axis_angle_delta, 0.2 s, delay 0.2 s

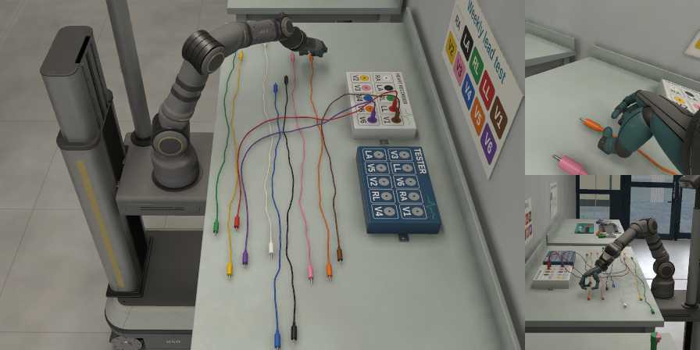R 464 374 882, 0 50 -87, 100 0 -1, 10, tips 14 23 90, 15 56 92, 6 36 62. Base. Camera 333 -1155 1917, -1 69 -72, 100 1 -1

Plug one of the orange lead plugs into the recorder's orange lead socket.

position: 0.0 1.0 -0.9; rotation: 0.53 -0.85 -0.08 0.4; gripper: 0.7; thumb: 0.0 0.2 0.0; index: 0.0 -0.3 -0.1; middle: 0.0 0.0 0.0
base: 0.0 0.0 0.0
